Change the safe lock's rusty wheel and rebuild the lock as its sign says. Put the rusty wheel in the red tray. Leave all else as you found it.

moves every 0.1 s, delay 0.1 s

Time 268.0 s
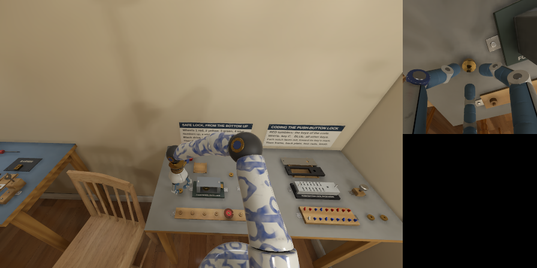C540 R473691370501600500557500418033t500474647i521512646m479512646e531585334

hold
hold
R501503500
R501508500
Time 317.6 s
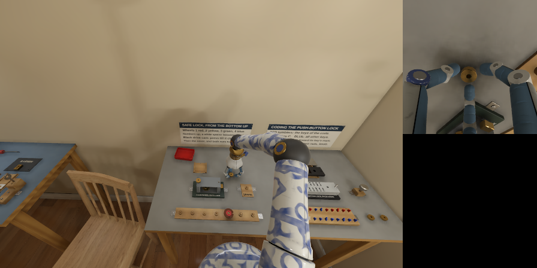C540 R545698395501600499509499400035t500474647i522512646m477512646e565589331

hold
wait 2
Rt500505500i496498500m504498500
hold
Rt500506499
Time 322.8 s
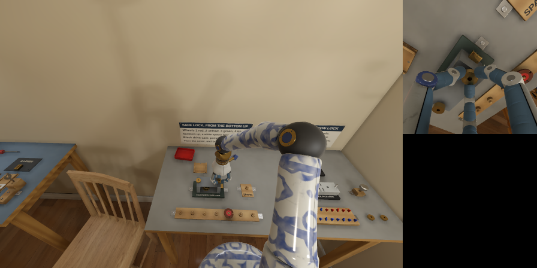C540 R524680373501600501509501400018t500484646i514508645m482510646e556565319

R501502500t499515492i484491491m522487486
Rt499517491i482490489m525486485
R500499500t499518490i480489488m525485484
Rt499518490m525486484
R501500500t499518490
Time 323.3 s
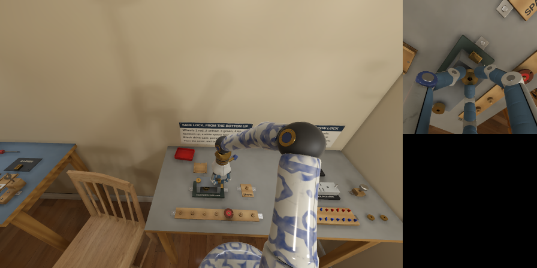C540 R524680373501600501509501400018t500485646i514508645m483510646e556565319

Rt499518490
Rt499518490i481490488
Rt498518490
R501500500500502500500t498517490
R501500500500512500500t498517490
R501500499499525500500t498517491i481490489
R501500499499540500500t498517491
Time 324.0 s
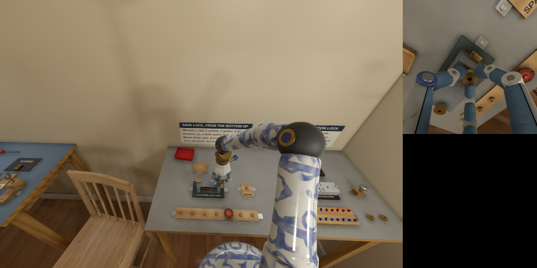C540 R524680373501600501506501400018t500485646i514508645m483510646e556565319

R501500499499551499500t498517491
R501500498500557499500t498517491m524485484
R501500498500557500500t498517491
R501500498500557500500t498517491m524484484
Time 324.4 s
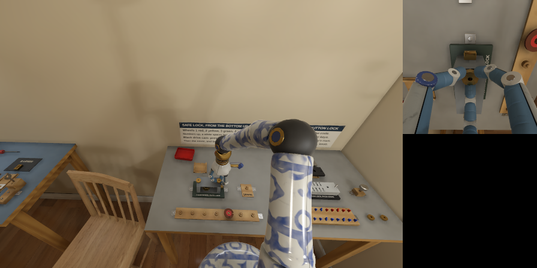C540 R525680372501600500439500421018t500485646i514508646m483511646e549562318

R501500498499557500500t498517491
R500500498499556500500t498517491
R500500498499557500500t498517491
R500500498499556500500t498517491
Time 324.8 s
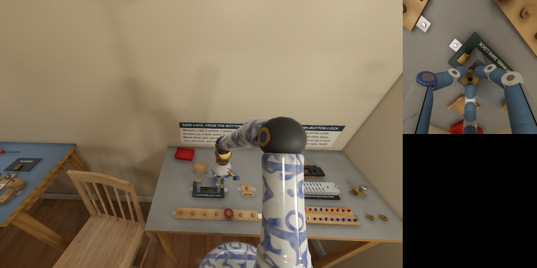C540 R524680372500600499401500483018t500485645i514508646m483511646e542560317

R500501498499557500500t498516491i481491488
R499501499499557500500t498516491i480491488
R499500499499557500500t498516492
R499500499499557500500t498516492
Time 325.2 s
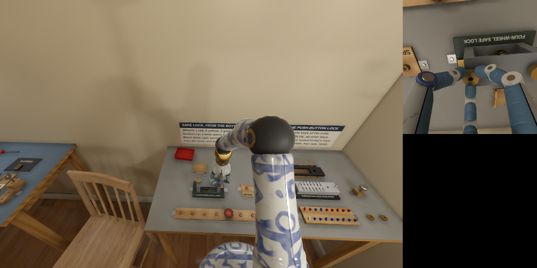C540 R524680372499600499427500569018t500486645i514508646m483511646e535559316

R499501499500556500500t498516492
R499501500500556500500t498516491
R500501500499557500500t498516491
R500501500499556500500t498516491m523483484
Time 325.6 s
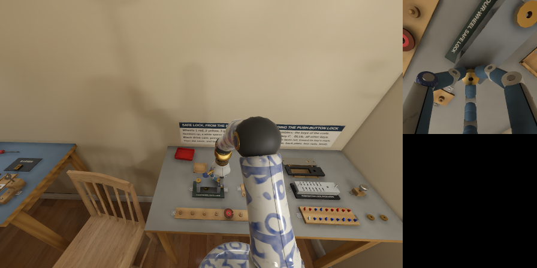C540 R523680372499600500503500600018t500486646i515508646m484511646e528559315

R500501500499557500500t498516491
R500501501499556500500t498516491i480492488
R501501501500556500500t498516492
R501501500500557500500t498516491
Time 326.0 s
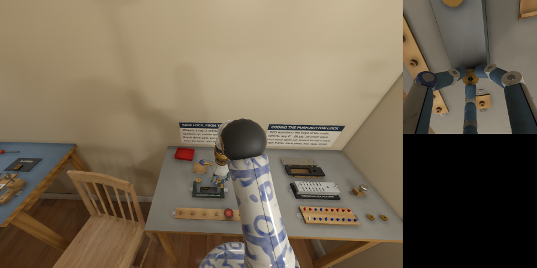C540 R523680372499600500575501566018t500485646i515508646m484511646e520560314

R501501500500556500500t498517491
R502501500499556500500t498517491
R502501500499556500500t498517491i480493489
R502501500500556500500t498517491
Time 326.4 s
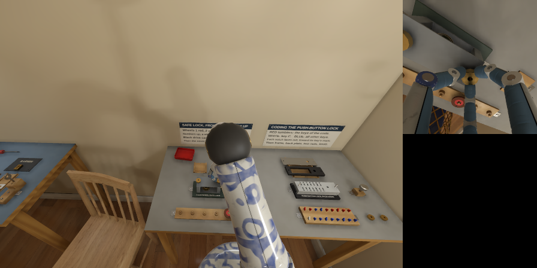C540 R523680373499600501599501488018t500485646i514508645m483510646e512562314

R502501500500556499500t498517491
R502501499499557499500t498517491
R502501499499557500500t498517491
R502501499500557500500t498517491
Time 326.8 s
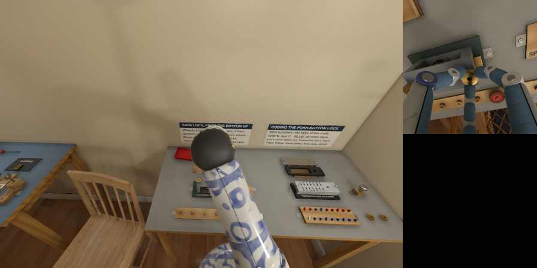C540 R524680373501600501559500419018t500485646i514508645m483509646e504565313

R502501498500554499500t498517491e479513498
R502501499499544499500t498517491i482492490
R502501499499530500500t498517491
R502501499500516500500t498517491
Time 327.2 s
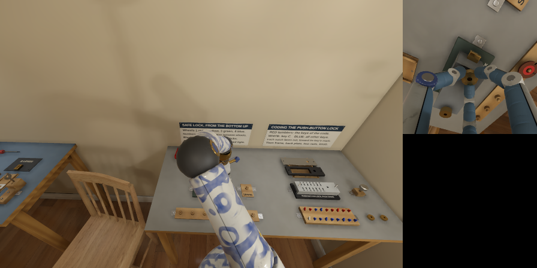C540 R524680373501600501493501400018t500485646i513509645m482509646e497570312

Rt498517491
Rt498517491m525485484
Rt498517491
R500500500500500500500t498517491
Rt498517491
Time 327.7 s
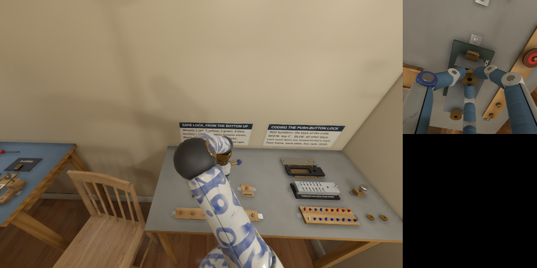C540 R524680373501600500472501404018t500485646i513509645m482509646e496570312

R501500500t498517491
Rt498517491
R500500500500500500500t498517491
Rt498517491
Rt498517491i483491490
Rt498517491m525485484
Rt498515492i484492491m523486486
R501500500t499507497i493497497m511494495
R501501499500499500500t500499500i500501500m500500501
Ri501501500m499500500
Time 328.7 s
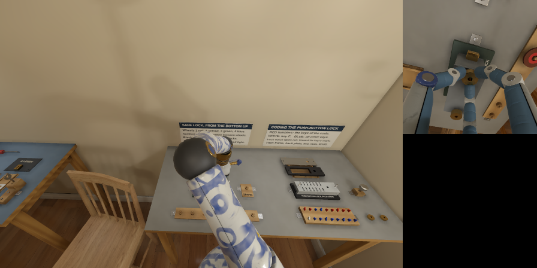C540 R524680373501600501471501404018t500485646i514509645m482510646e495570312

Rt500498500i501501500m499501500
R501501500t500498500i502501500m499501499
Rt500497500i503502500m498502500
Rt500493500i506503500m495503500
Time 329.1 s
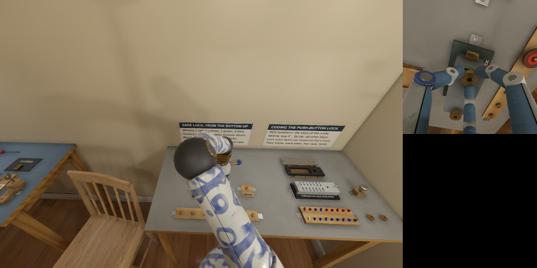C540 R524680373501600501472501404023t500482646i515510646m480511646e496570312

Ri506502501m495504500
Rt500495500m498502500
Rm501500500
Rm502498500
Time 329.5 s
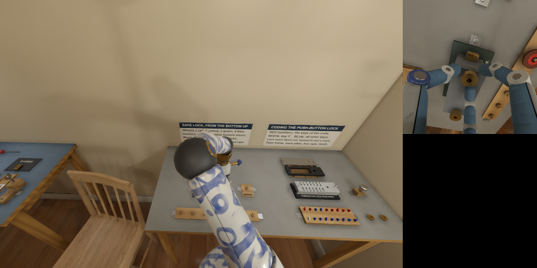C540 R525680373501600501472501404036t500475646i521512646m475514646e496570312

R500500500499499500500
R500499500500491500500m501499500
R500498500500479500500
R500498499500464500500
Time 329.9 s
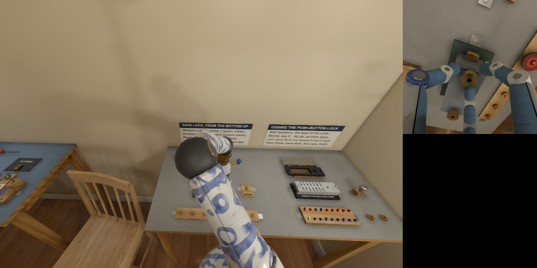C540 R525680373501600500481500402035t500474646i522512647m477513646e496570312

R500499500500450500500
R500499500501443500500
R500499500501440500500
R499499500500440500500
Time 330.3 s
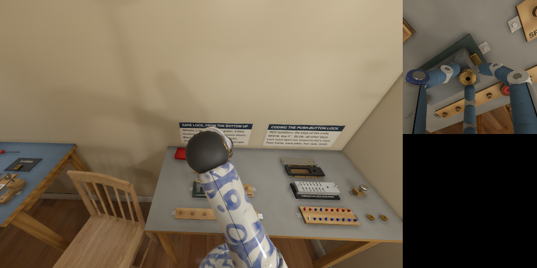C540 R525680372501600501542500409035t500474646i522512647m477513646e502566312

R500500500500440500500
R500500500500441500500
R500499499501441500500
R500499500500441501500
